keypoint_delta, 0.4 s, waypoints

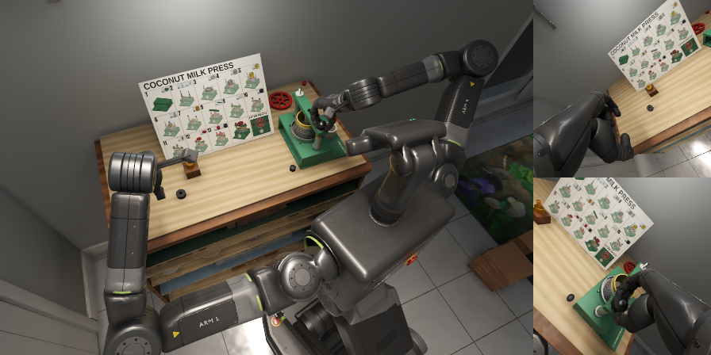R 187 768 719, 0 100 0, -59 0 81, 28, tips 9 26 124, 24 68 125, 6 69 126, -10 43 56, -22 41 51. L -252 657 417, 0 100 0, 41 -1 -91, 21, tips 17 -22 107, 17 -72 108, 6 -43 74, -10 -40 66, -22 -39 60. Base. Camera 977, 1 83 55, 100 -1 0

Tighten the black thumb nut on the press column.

R500486500508501489493501510t504494500i500506500m500506500r500499505l501498504 L500500500502500495498500504t500500500i500500500m500500500r500500500l500500500 B500500500
